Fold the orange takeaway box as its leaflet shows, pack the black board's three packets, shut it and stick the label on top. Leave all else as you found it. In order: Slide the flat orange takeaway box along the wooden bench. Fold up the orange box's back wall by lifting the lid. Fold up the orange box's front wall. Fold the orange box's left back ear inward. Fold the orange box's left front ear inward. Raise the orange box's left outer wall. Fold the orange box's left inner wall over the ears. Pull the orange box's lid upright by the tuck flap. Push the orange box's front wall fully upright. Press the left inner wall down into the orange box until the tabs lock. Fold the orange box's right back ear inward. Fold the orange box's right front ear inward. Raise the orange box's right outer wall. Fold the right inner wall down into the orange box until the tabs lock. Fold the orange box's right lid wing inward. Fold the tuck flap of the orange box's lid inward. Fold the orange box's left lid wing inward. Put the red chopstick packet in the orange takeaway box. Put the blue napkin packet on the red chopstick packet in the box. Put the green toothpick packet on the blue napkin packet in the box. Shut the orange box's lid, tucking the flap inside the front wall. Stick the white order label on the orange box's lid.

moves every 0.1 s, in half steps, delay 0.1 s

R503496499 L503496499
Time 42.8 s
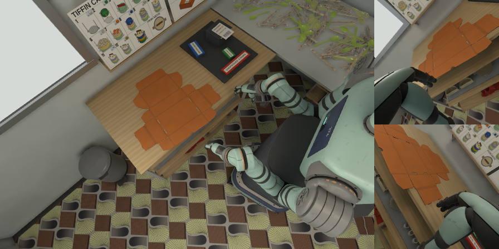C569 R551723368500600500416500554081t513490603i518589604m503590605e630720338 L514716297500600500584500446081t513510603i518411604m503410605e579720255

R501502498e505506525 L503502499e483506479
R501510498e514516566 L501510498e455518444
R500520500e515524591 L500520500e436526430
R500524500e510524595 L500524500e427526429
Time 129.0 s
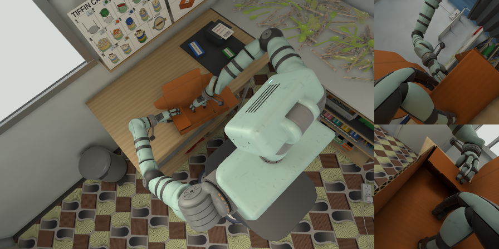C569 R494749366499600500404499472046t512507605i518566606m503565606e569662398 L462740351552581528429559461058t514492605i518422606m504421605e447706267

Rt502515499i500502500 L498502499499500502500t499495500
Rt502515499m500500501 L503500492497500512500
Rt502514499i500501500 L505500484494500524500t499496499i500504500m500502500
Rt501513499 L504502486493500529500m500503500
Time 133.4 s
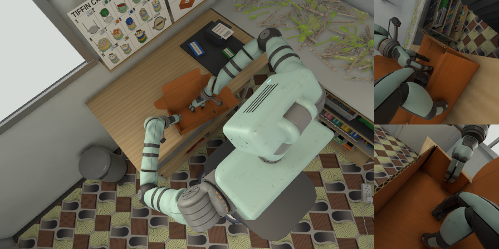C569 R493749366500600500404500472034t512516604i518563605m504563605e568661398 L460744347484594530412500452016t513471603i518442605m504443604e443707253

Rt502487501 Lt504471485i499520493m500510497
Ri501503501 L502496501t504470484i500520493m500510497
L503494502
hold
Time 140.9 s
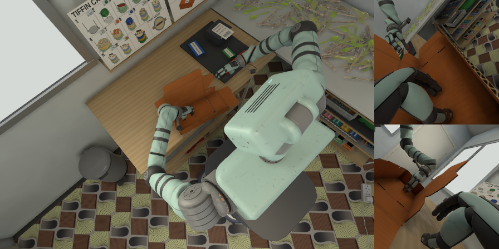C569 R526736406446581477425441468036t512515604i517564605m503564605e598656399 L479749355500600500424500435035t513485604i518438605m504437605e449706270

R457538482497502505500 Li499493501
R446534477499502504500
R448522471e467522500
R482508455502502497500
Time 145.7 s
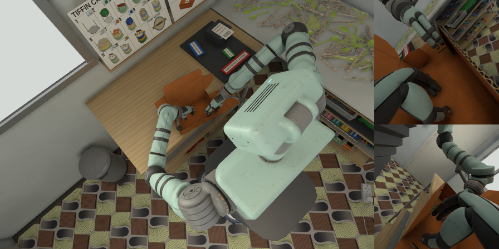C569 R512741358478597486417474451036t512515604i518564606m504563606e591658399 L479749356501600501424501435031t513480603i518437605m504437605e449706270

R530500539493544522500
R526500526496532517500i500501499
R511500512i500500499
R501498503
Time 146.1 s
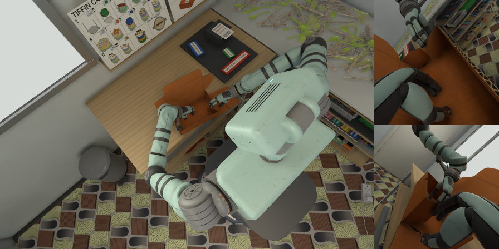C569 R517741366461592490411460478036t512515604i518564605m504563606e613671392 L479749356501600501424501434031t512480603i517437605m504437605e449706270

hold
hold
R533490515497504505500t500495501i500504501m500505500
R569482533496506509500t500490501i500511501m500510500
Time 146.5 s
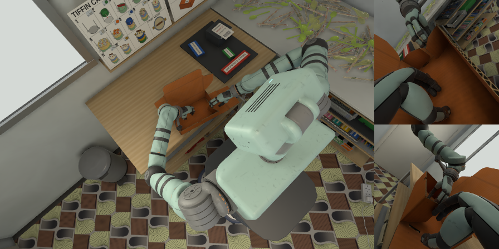C569 R518741367460591490412459479036t512515604i518564605m504564606e614671391 L479749356501600501424501435031t513480603i518437605m504437605e449706270

R587484538t501485500i500515500m500515499e610520419
R588490534501498503500t501483500i500517500m500517500
R585498531502496501500t500482498i500516498m500518499e569508431
R586504532500496500500t500482495i500516495m500518497e560514430
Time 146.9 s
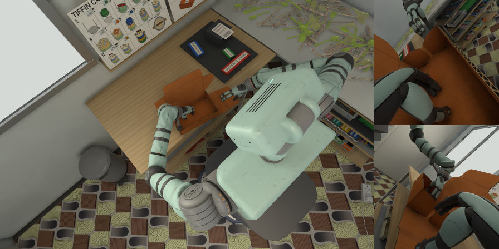C569 R534738373456589489413455480065t513501605i518579606m504578605e636676375 L479749356501600501424501434031t512480603i517437605m504437605e449706270

R587504531501494498500t500483493i500514493m500515494e550518430
R588504529501494498500t502482490i500520488m500518489e542520432
R590506530501496498500t499485489i500518488m500516488e533522435
R581506529501496498500t499490491i500513490e522524445
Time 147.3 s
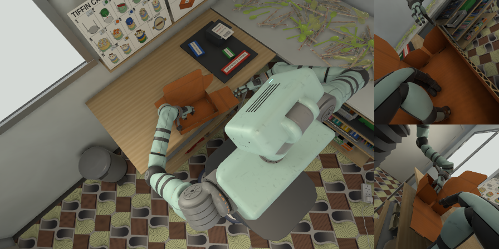C569 R557739381457590488414456476081t514477597i518600599m503602598e647679359 L479749356501600501424501434031t512480603i517437605m504437605e449706270

R548504517t499495494i500508492e509516468
R516500505i500507493
Rt500499499
Ri500501498
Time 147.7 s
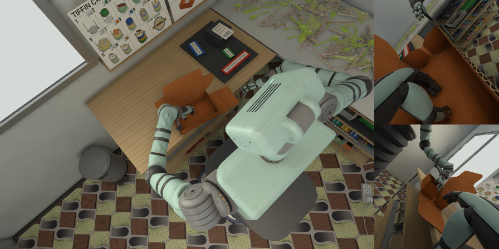C569 R566740384458590488414456475081t513469589i518611590m503610591e650682351 L479749356501600501424501434031t512480603i517437605m504437605e449706270

R498504499
R505540496
R510576495i500499500
R510590492 L494520494
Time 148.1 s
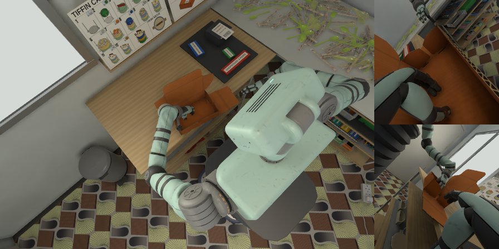C569 R567747384458590488414456475081t512469589i518610590m503610591e649685351 L479749356501600501424501434031t512480603i517437605m504437605e449706270

R502588487
R473574475499500497500
R444558466e466544497
R428536460e469536499
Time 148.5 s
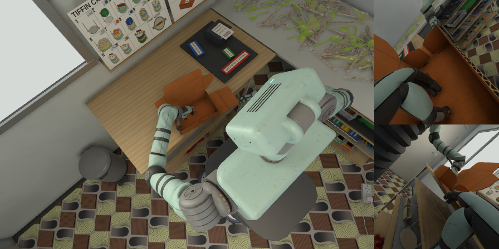C569 R564765380458590487414456475081t512469589i518610590m504609591e642698347 L479749356501600501424501434031t512481603i517437605m504437605e449706270

R419514459m500502499e475526502
R429482466
R445456471m500501500
R467448485
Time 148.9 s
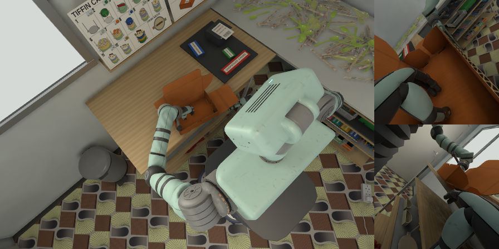C569 R550767372458590487414457475081t512469589i518610590m503610591e637703348 L479749355501600501425501434031t512481604i517438605m504437605e449706270

R485450497
R488452500
R485456497m500501499
R488472497
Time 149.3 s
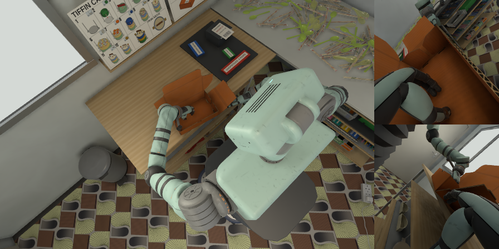C569 R544756371459590488413457475081t512469589i518610590m504610591e639699351 L479749355501600500425501434031t512481604i517438605m504437605e449706271

hold
hold
Rm500503498
R497494501t500502503i500497503m500498502
R487482501502498497500t500508507i500492507m500492507
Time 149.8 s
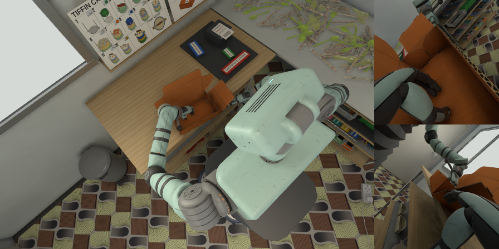C569 R543754370458590487413457475081t512469589i518610590m504610592e640697353 L479749355501600500425501434031t512481604i517438605m504437605e449706271

R475468502502496494500t500512509i500489509m500489509
R466468509499494497500i500487509m500488508
R460470514499492502500t500507504i500486508m500487507
R456470517498490503500i500487507m500488505
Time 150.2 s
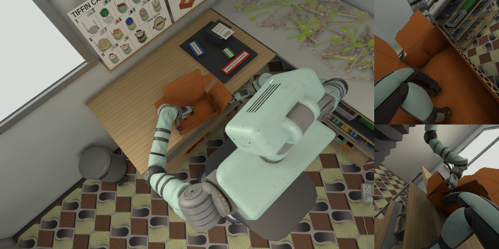C569 R539749371461591487413459472081t512479597i518599598m504598601e638695359 L479749355500600501425501434031t512481604i517438605m504437605e449706270

R456468517499490504500t500504502i500488504m499489502
R457466515499492504500t500505503i500489502m499490500
R459466511497492505500t500507504i500491501m499489500
R462466506496492509500t500507503i500490500m500495500
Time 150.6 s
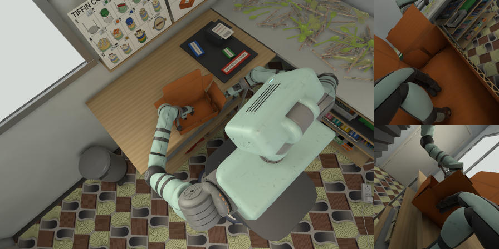C569 R530742375459590483417456466081t513485601i517583605m504581605e631696366 L479749355501600500425501434031t512481604i517438605m504437605e449706270

R465468503494494513500t500510503i500494500m500495500
R464472500492496516500t500511502i500495500
R463476498492496516500t500512501i500497500
R463486498493496514500t500506501i500499500
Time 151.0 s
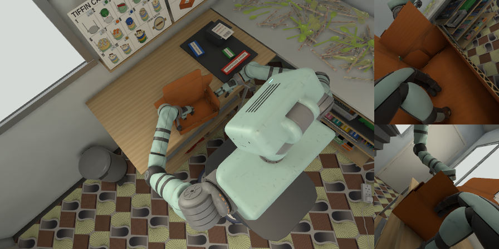C569 R522735376452584477423446465066t513495604i517575605m503572605e624699369 L479749356501600500425501434031t512481604i517438605m504437605e449706271

R463492495494496513500t500508501i500493500m500498500
R463498495496496509500t501520499i500489499m500494499
R464504493497496508500t502529497i499487498m500493499
R467508495496498507500t501521497i499494499m500497500
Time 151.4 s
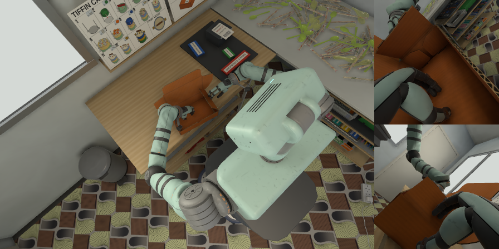C569 R514733376444578471431437465045t513507606i518562605m504567604e618704368 L479749356500600500425501434031t512482604i517438605m504438605e449706270

R473512497496498507500t499489500i500517502m500509502
R479514496t499481501i500524502m500509502
R484514492499500502500i500524501m500507501
R490512493498500503500
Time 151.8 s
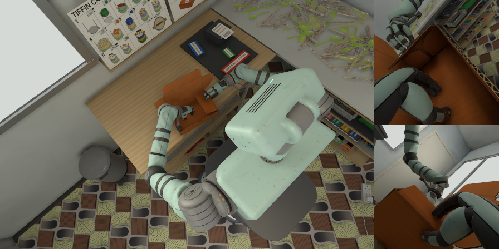C569 R509734375441574468435433465044t513514605i518569606m504571605e612708367 L479749355500600500425501434031t512481604i517438605m504437605e449706270

R493510496498500503500i500498500
Ri500493500
R497502498
hold
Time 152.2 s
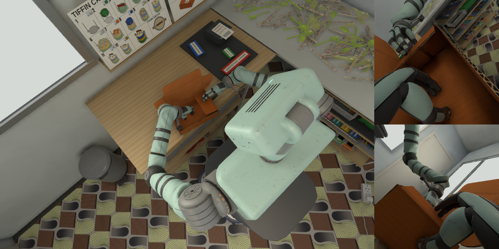C569 R507736374439572466437430466055t513507605i517576605m504573605e610710366 L479749355500600500425501434031t512481604i517438605m504437605e449706271

hold
R498504499508500488500t500502500i500497500e505484518
R496508499513500477500t500505500i500494500
R496508499515500477500i500498500
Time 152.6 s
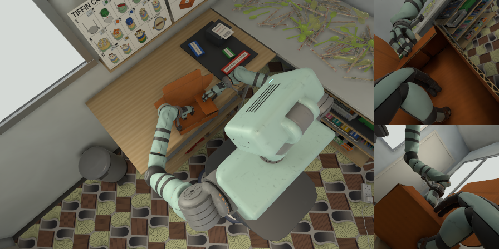C569 R507737374442575468434433464054t513506605i517573605m503573605e610709367 L479749355500600500425501434031t512481604i517438605m504437605e449706271

R498508499517500478500t500504500i501500500
R500508500519502479500t500504500i500501500
R500508500520502480500t500504500
R498506499520500480500t500504500
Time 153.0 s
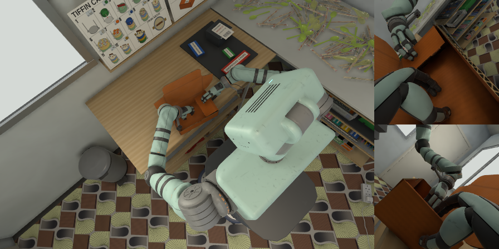C569 R507739374454586477425448458049t513511605i518572605m504573605e611703374 L479749355501600500425501434031t512481604i517438605m504437605e449706271

R499506497522500481500t500504500
R499508497522502481500
R499506497522502481500t500503500
R499506497524504482500t500503500
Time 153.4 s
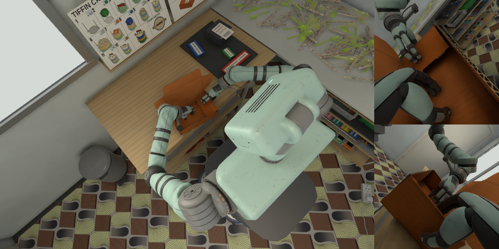C569 R508742374469595494418470452045t513516605i518574605m504573605e610697380 L479749355501600500425501434031t512481604i517438605m504437605e449706271

R501508498524504485500t500503500
R501506498525504488500t499503500
R499506497525504490500t499503500
R501506496528504494500t500503500
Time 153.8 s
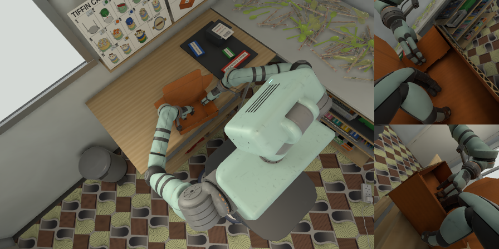C569 R509743375480597512414489451042t513519605i518574605m504573605e608694382 L479749355501600500425501434031t512481604i517438605m504437605e449706271

R502506497527504496500t500503500
R501502498516504498500t500503500
R500500500506502499500t500503500
R500498500t500503500
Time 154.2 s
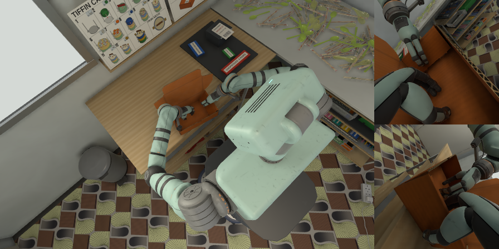C569 R509744374484594529412499452039t513522605i517574605m504573605e608697380 L479749355501600500425501434031t512481604i517438605m504437605e449706271

Rt500503500
hold
Rt500502500
Rt500503500
Rt500503500
Rt500503500
